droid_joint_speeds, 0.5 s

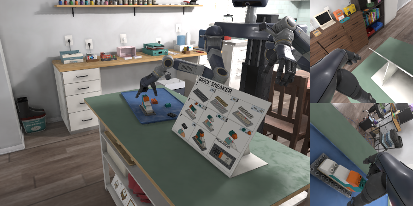R joints -44 63 73 90 -64 -65 -22, 565 -286 94, -9 -27 -96, 93 -36 1, 71, tips 15 -12 123, 16 106 124, 6 43 75, -10 40 66, -22 39 59. L joints 76 87 -49 117 62 -108 86, 441 369 315, 33 -17 -93, -56 -83 -5, 96, tips 15 12 123, 21 -106 124, 4 -106 125, -13 -107 122, -28 -104 102. Torso joints 530. Base. Camera 1365 814 569, -58 -73 -36, -78 62 -1

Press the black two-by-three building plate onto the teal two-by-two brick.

[-0.36, -0.06, 0.11, 0.42, 0.41, 0.01, -0.27, 0.58, 0.001, 0.047, -0.019, 0.000, -0.039, -0.010, 0.000, 0.000, 0.000, 0.000, 0.000, 0.000, 0.000, 0.000, 0.000, 0.00, 0.00, 0.00, 0.00, 0.00, 0.00, 0.00, 0.00, 0.000, 0.000, 0.000, 0.000, 0.000, 0.000, 0.000, 0.000, 0.000, 0.000, 0.000, 0.000, 0.000, 0.000, 0.000, 0.000, 0.000, 0.000, 0.000]
